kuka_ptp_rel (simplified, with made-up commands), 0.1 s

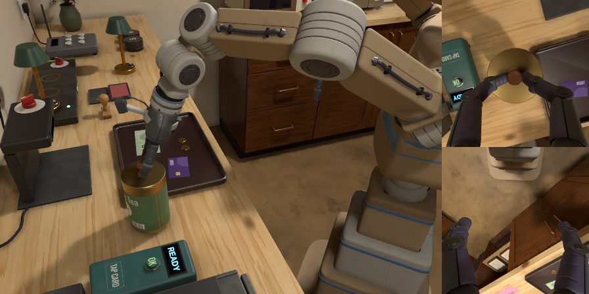R joints 131 -11 -89 88 -84 38 102, 284 15 173, 0 0 -100, 0 100 0, 126, tips 0 -74 146, 0 74 147. L joints -42 145 27 69 -59 26 -120, 529 514 156, 32 19 -93, 52 -86 0, 16, tips 0 16 145, 0 -17 146. Torso joints 472. Camera 131 963 622, 36 -73 -58, -90 -44 0

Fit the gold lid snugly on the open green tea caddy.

L: PTP_REL {A1 0.02, A2 -0.18, A3 0.04, A4 0.34, A5 0.07, A6 -0.27, A7 0.13}
L: GRIP(1.0)
